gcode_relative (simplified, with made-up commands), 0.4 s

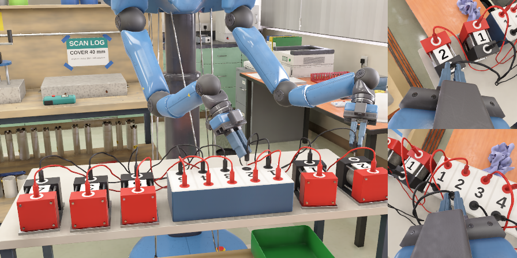R 677 82 979, 53 37 -77, 57 -82 0, 13. L 662 435 979, 53 -37 -76, -58 -82 0, 13. Base. Camera 1793 -228 1399, -95 14 -29, 15 99 -1

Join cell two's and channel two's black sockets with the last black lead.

T1 G91 G1 X2.2 Y-1.1 Z-6.7 A0.5 B-0.1 C0.0 S0.0
T2 G91 G1 X2.3 Y-1.0 Z-5.8 A-0.4 B0.6 C0.0 S0.4
